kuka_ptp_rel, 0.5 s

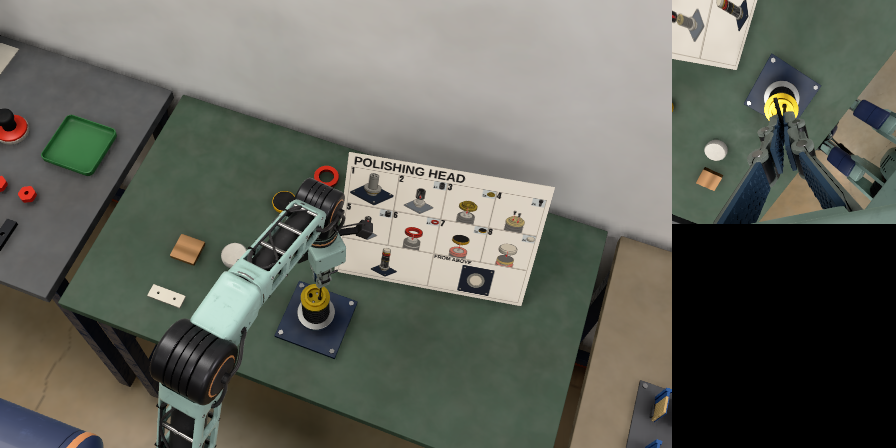R joints 17 14 1 97 0 70 -144, 466 -133 227, -1 0 -100, -80 -61 1, 3. Torso joints 304. Base. Camera -153 -289 1614, 47 10 -88, 20 -98 0

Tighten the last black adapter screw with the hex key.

PTP_REL {A1 -1.45, A2 0.15, A3 -1.95, A4 0.92, A5 0.69, A6 -1.06, A7 15.19}
GRIP(0.0)
